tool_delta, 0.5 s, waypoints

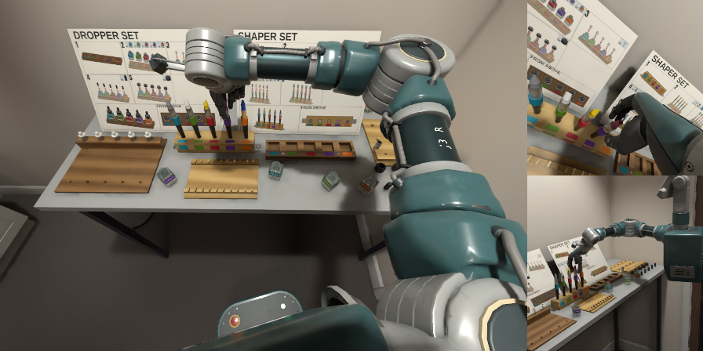R -104 377 467, -3 100 3, 11 -3 99, 28, tips 15 25 125, 24 68 126, 7 68 126, -10 41 61, -22 40 53. Base. Camera 532, 0 83 55, 100 0 0

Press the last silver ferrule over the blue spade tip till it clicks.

R487503437500500500501t500500500i500501500m500500500r500498504l501499506 B500500500
